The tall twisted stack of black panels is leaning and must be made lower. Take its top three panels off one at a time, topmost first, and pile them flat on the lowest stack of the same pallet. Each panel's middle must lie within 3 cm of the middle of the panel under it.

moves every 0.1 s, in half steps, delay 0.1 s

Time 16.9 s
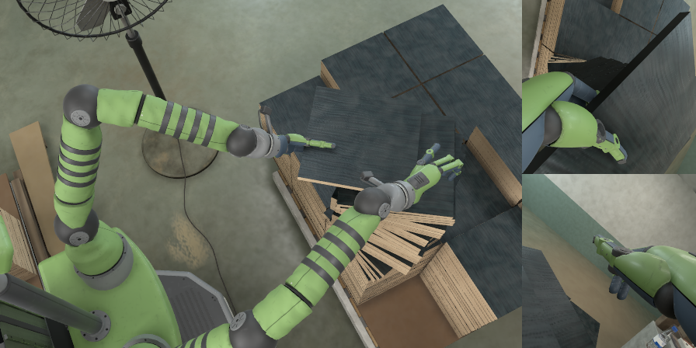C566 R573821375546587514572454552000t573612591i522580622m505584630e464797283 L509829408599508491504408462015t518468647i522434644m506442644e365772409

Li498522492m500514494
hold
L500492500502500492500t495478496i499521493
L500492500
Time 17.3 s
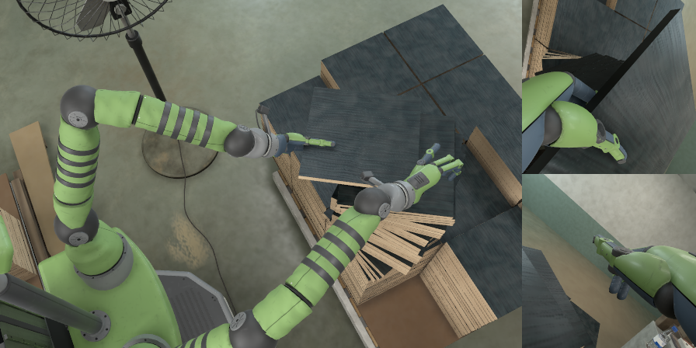C566 R573821375546587514572454552000t573612591i522580622m505584630e464797283 L509827408599504491500408462015t518468648i521433644m505442644e364771408

Lt494478496i500521493
hold
hold
L491490516503496495500
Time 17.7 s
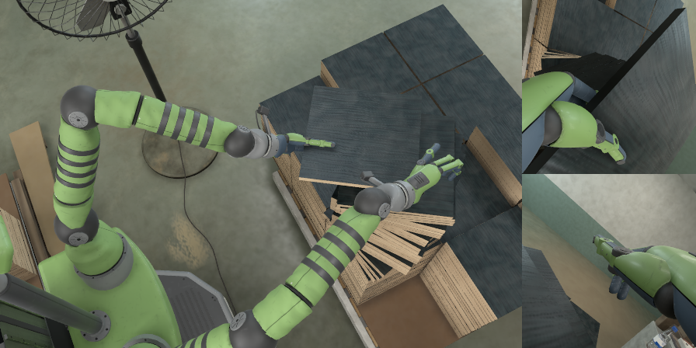C566 R573821375546587514572454552000t573612591i522580622m505584630e464797283 L509827408599504491500408462015t517468647i522433644m506441645e364771408

L481488533504492493500t494477496
L467488562504484493500
L457486586506478494500
L446484609506472494500
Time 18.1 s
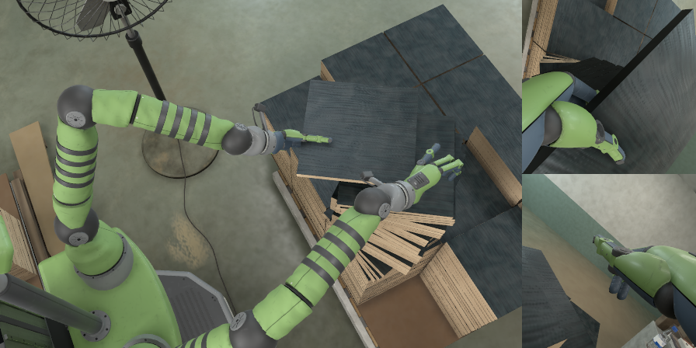C566 R573821375546587514572454552000t573612591i522580622m505584630e464797283 L506827415600504497502408461015t516467647i522434644m506441645e361770408

L439484624506470497500t495478496i498522493
L434486635507468495500
L432486638509466496500
L431486640509464496500
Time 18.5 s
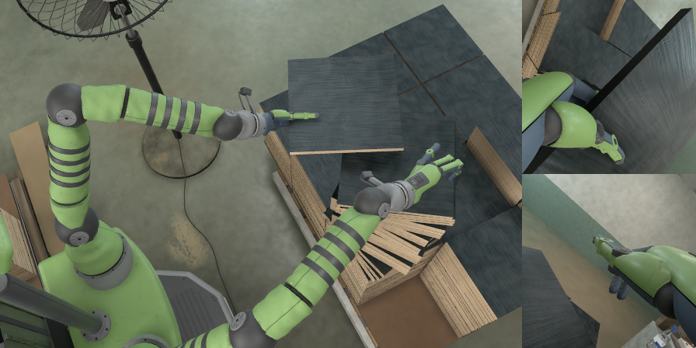C566 R573821375546587514572454552000t573612591i522580622m505584630e464797283 L498826432599504510508409460015t515467647i522433644m505441645e357769408

L432484638509464496500
L431486640508464498500
L431488640509466496500
L432500638509466496500
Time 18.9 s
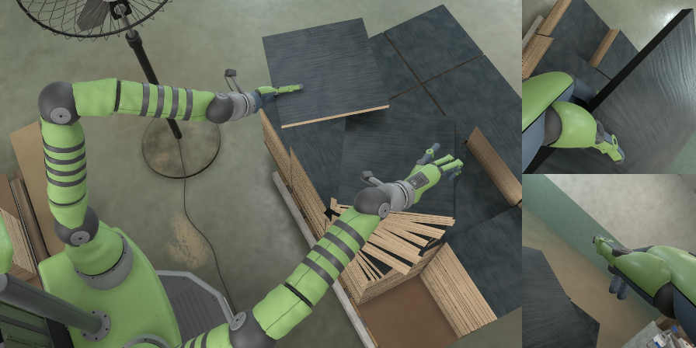C566 R573821375546587514572454552000t573612591i522580622m505584630e464797283 L487825457595504531517410459015t515467647i522433644m505441645e351768409

L433516636509468496500t494478496
L437538630508472498500
L439562622506474497500
L446586605506480497500
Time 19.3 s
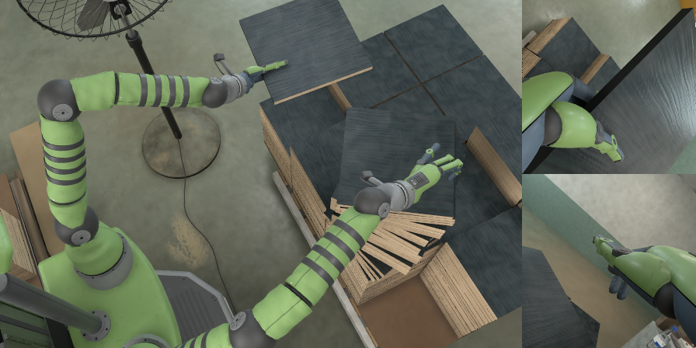C566 R573821375546587514572454552000t573612591i522580622m505584630e464797283 L478829476590504543523411460015t514467647i522433644m505440645e351769411

L452608590506484497500
L461626570
L466638557
L470644545
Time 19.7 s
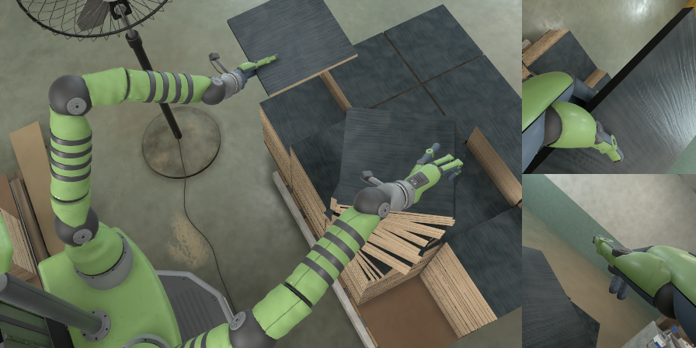C566 R573821375547587514572454552000t573612591i522580622m505584630e464797283 L470849491586504551527412461015t514467647i522433644m505440645e356775419

L472644542
L473646540
L474646538e528586585
L474646538e525594587
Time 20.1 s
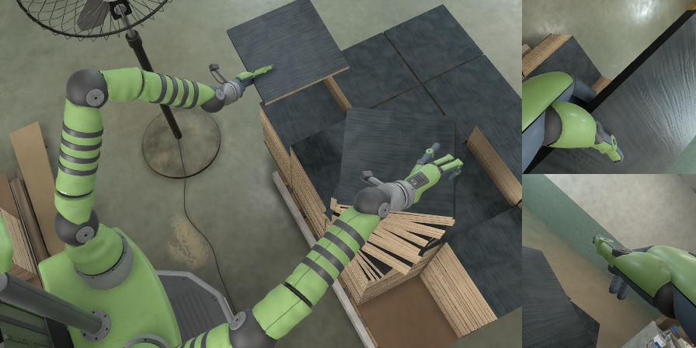C566 R573821375547587514572454552000t573612591i522580622m505584630e464797283 L467869497586504551527412462015t514467647i522433644m505440645e360782427

L474646538e521602585
L474646538e518610583
L472648537e515616580
L472648537e512622578
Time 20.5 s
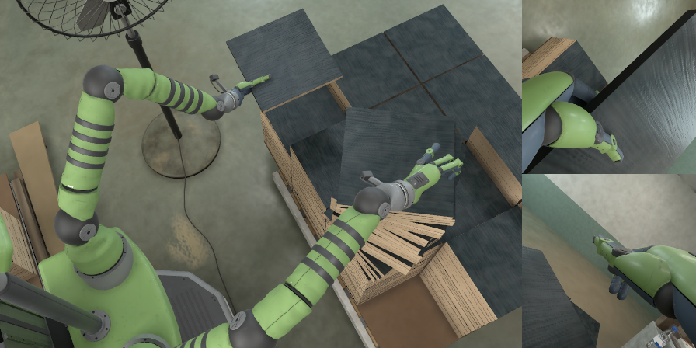C566 R573821375547587514572454552000t573612591i522580622m505584630e464797283 L463892504586504551527412462015t514467647i522433644m505440645e364796439

L474648538e510628572
L474648538e506634567
R498498495 L474648538e503636559
L474648538e503640552
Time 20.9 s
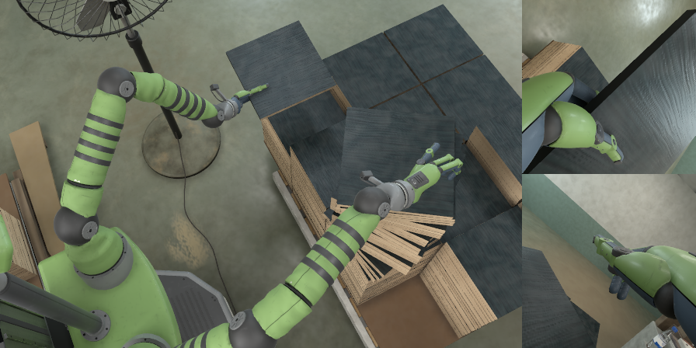C566 R573821375547587514572454552000t573612591i522580622m505584630e464797283 L459916510586504551527412462015t514467647i522433644m505440645e366813450

L476648535e502646545
L479648529e503646536
L482646524e503648527
L487636515e505636516
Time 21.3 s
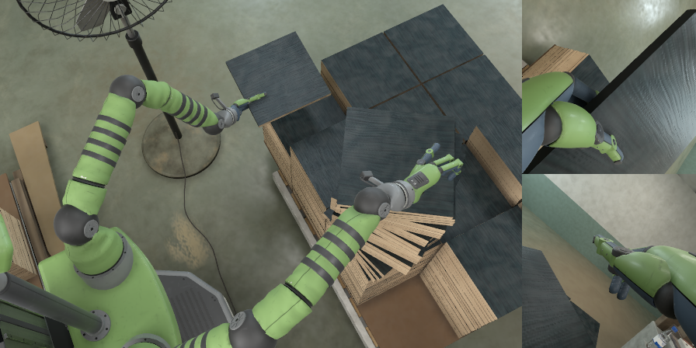C566 R573821375547587514572454552000t573612591i522580622m505584630e464797283 L456942516586504551526412462015t514467647i522433644m505440645e367839458

L491620509e504622509
L494594503e505602503
L497566501e503574499
L498538499e501550498
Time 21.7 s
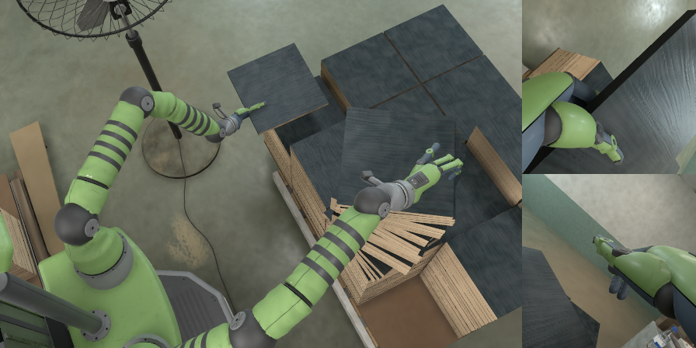C566 R573821375547587514572454552000t573612591i522580622m505584630e464797283 L455958517586504551527412462015t514467647i522433644m505440645e367852459

Le500528500
Le500514500
L499496497e498510499
L499494497506500497500e498508499
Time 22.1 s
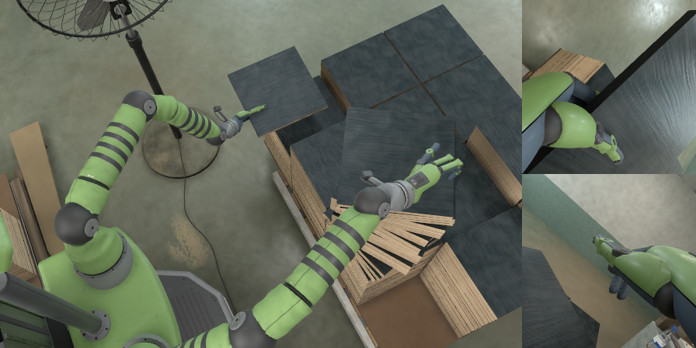C566 R573821375547587514572454552000t573612591i522580622m505584630e464796283 L454962517586504551527412462015t514467647i522433644m505440645e368858459

Le500506500
Le500506500
Re502506505 L501492498506500497500e500508500
Le497506501
L501496498e498510499
Re502512508 L501508498e498522499
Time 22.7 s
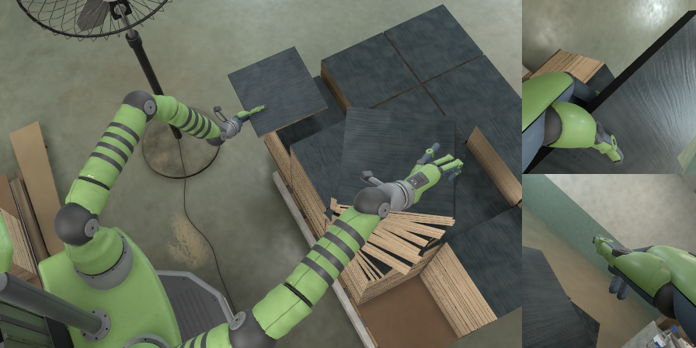C566 R573821375547587514572454552000t573612591i522580622m505584630e464797283 L454962517586504551527412461015t514467647i522433644m505440645e368858459

Re502510508 L501526498502498497500e501536498
L502550497500498496500e501556494
L502572497496496495500e503578490
L504594493494496494500e504598484
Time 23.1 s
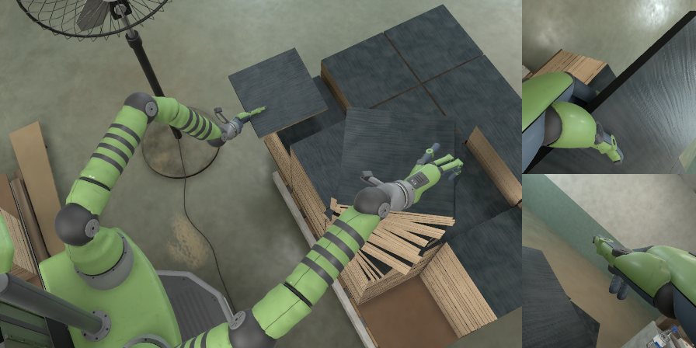C566 R573821375547587514572454552000t573612591i522580622m505584630e464797283 L455965517586504551527412462015t514467647i522434644m505440645e368861459

L505606491494496494500e508612477
L507612483494496494500e510614469
L508610477e514614462
L512602470e517610457
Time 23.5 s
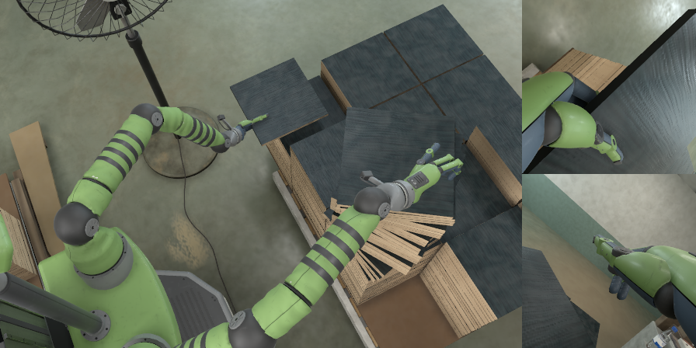C566 R573821375547587514572454552000t573612591i522580622m505584630e464796283 L455981516585506553527409468015t513467647i522433644m505440645e370875456

L514596467e517606452
L513584468e516598451
L512574475e513590452
L507556483e508574457
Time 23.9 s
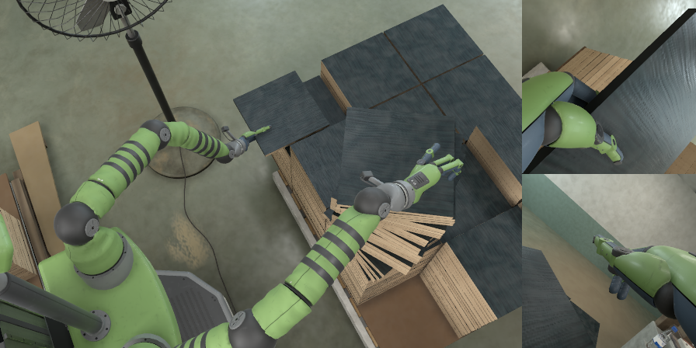C566 R573821375547587514572454552000t573612591i522580622m505584630e464797283 L458999512585507553527409470015t513467647i522433644m505440645e373894449

L503540490t497478496i499521493m500517493e504558463
L500522496e501538473
Le500524484
hold
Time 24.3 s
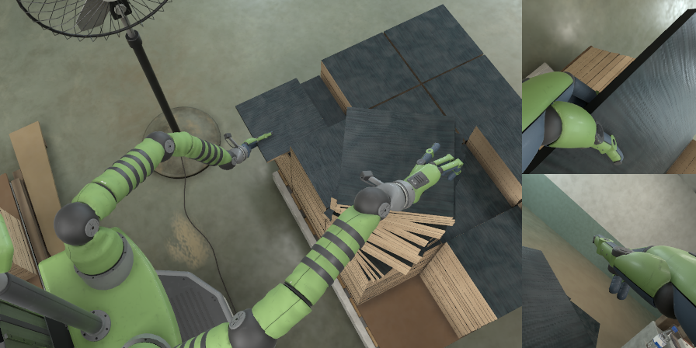C566 R573821375547587514572454552000t573612591i522580622m505584630e464797283 L458999510585507553527409470015t513467647i522433644m505440645e374900445

hold
hold
hold
hold
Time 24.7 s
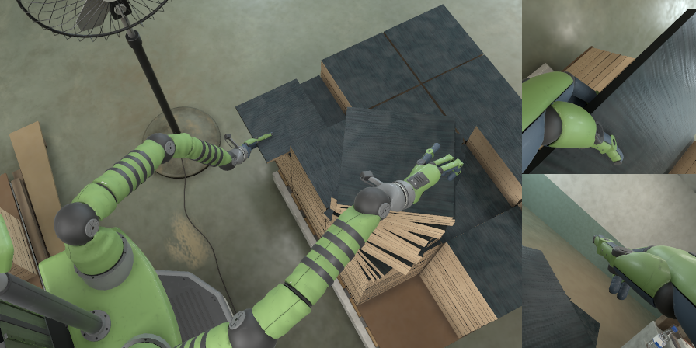C566 R573821375547587514572454552000t573612591i522580622m505584630e464797283 L458999510584507553527409470015t513467647i522433644m505440645e374901445

hold
L503492499
hold
hold
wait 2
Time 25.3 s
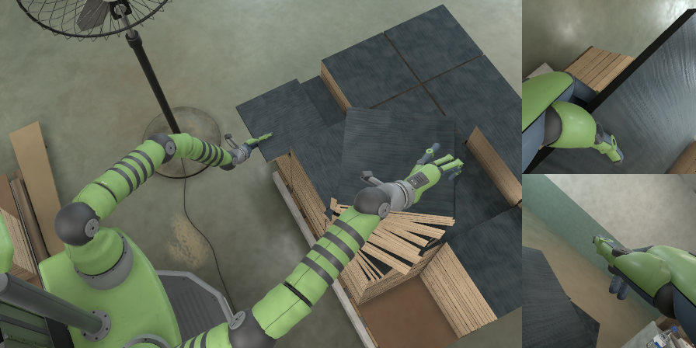C566 R573821375547587514572454552000t573612591i522580622m505584630e464797283 L459999510584507553527409470015t513467647i522433644m505440645e374901445

hold
L498498499
L498502499
L498504499
L500506500
